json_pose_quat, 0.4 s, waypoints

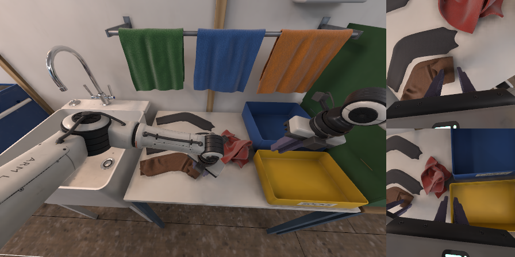R 441 -320 961, 29 11 -95, -22 -96 -17, 18. L 430 -32 815, 23 9 -97, -57 -79 -21, 42. Base. Head 0 45. Camera 151 0 1359, 71 0 -71, 0 -100 0
{"right": {"position": [0.441, -0.320, 0.961], "rotation": [0.071, -0.980, 0.123, -0.140], "gripper": 0.018}, "left": {"position": [0.430, -0.032, 0.815], "rotation": [0.080, -0.942, 0.312, -0.096], "gripper": 0.042}, "base": [0.000, 0.000, 0.000], "head": [0.000, 0.787]}

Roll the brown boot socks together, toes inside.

{"right": {"rotation": [0.070, -0.980, 0.123, -0.141]}, "left": {"position": [0.431, -0.032, 0.802], "rotation": [0.073, -0.942, 0.313, -0.096]}, "base": [0.000, 0.000, 0.001], "head": [0.002, 0.787]}
